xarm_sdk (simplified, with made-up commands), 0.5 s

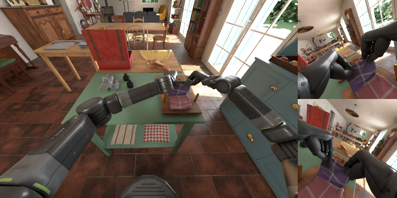R 643 -251 147, 39 37 -84, 87 15 47, 0, tips 14 36 125, 20 51 126, 3 51 126, -13 47 122, -27 49 109. L 643 -170 147, 39 -36 -85, -87 14 -47, 0, tips 16 -38 126, 23 -52 126, 4 -53 126, -13 -47 122, -27 -49 109. Base. Head 0 40. Camera 125 -3 527, 70 0 -71, 0 -100 0
right.set_servo_cartesian([643.1, -251.0, 146.7, 151.1, -15.6, 108.1])
right.set_gripper_position(0)
right.move_thumb(14.3, 36.2, 125.3)
right.move_index(20.3, 51.0, 125.6)
right.move_middle(2.5, 50.6, 126.4)
right.move_ring(-12.5, 46.8, 121.9)
right.move_little(-27.2, 49.3, 109.4)
left.set_servo_cartesian([643.4, -170.1, 146.7, -151.1, -15.0, -107.5])
left.set_gripper_position(0)
left.move_thumb(15.8, -37.6, 125.5)
left.move_index(22.8, -52.2, 126.2)
left.move_middle(4.4, -53.1, 126.1)
left.move_ring(-12.8, -47.3, 121.9)
left.move_little(-27.4, -48.6, 109.5)
base.move(0.0, 0.0, 0.0)
head.move(-0.1, 40.1)

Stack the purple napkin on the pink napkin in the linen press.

right.set_servo_cartesian([584.5, -249.6, 103.0, 159.0, -12.4, 111.6])
right.move_thumb(17.2, 57.2, 118.0)
right.move_index(19.8, 39.7, 121.2)
right.move_middle(4.0, 43.3, 122.7)
right.move_ring(-12.5, 47.6, 121.9)
right.move_little(-27.6, 49.7, 109.4)
left.set_servo_cartesian([584.1, -172.5, 102.9, -158.9, -12.1, -111.1])
left.move_thumb(17.3, -60.3, 116.9)
left.move_index(20.3, -39.4, 121.3)
left.move_middle(4.7, -46.5, 123.0)
left.move_ring(-12.7, -47.4, 121.8)
left.move_little(-28.0, -48.6, 109.4)
base.move(-0.1, 0.2, 0.0)
